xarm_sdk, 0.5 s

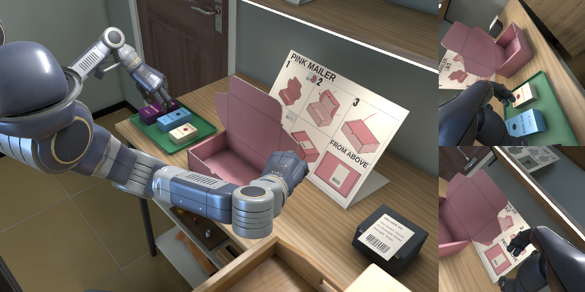R 483 -321 210, 54 10 -84, 72 46 52, 43, tips 15 18 124, 23 76 125, 6 76 125, -10 40 66, -21 39 59. L 507 255 112, 26 4 -97, -25 97 -3, 62, tips 15 -8 124, 24 -85 126, 6 -85 125, -10 -40 66, -21 -39 59. Base. Camera 5 -684 789, 49 60 -63, 77 -63 -1
right.set_servo_cartesian([482.9, -321.3, 209.9, 148.4, 10.4, 116.5])
right.set_gripper_position(384)
right.move_thumb(15.1, 17.7, 124.3)
right.move_index(23.4, 76.1, 125.0)
right.move_middle(6.1, 75.9, 125.4)
right.move_ring(-9.7, 40.2, 66.4)
right.move_little(-21.2, 39.2, 59.4)
left.set_servo_cartesian([507.2, 254.9, 111.6, -178.3, 15.1, -165.3])
left.set_gripper_position(549)
left.move_thumb(15.1, -8.4, 124.5)
left.move_index(23.7, -85.4, 125.7)
left.move_middle(6.1, -85.3, 125.1)
left.move_ring(-10.0, -40.1, 66.2)
left.move_little(-21.4, -39.3, 59.4)
base.move(0.0, 0.0, 0.0)

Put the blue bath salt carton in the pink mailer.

right.set_servo_cartesian([479.0, -325.6, 188.7, 144.9, 16.2, 123.9])
right.set_gripper_position(385)
right.move_thumb(15.2, 17.7, 124.4)
right.move_index(23.5, 76.5, 125.2)
right.move_middle(6.0, 76.1, 125.4)
right.move_ring(-9.8, 40.6, 66.3)
right.move_little(-20.7, 39.2, 59.4)
left.set_servo_cartesian([530.8, 245.8, 92.9, -180.3, 24.0, -181.0])
left.set_gripper_position(547)
left.move_thumb(15.2, -8.1, 124.5)
left.move_index(23.7, -84.8, 125.7)
left.move_middle(6.0, -85.5, 125.1)
left.move_ring(-10.0, -40.2, 65.8)
left.move_little(-21.1, -39.3, 59.4)
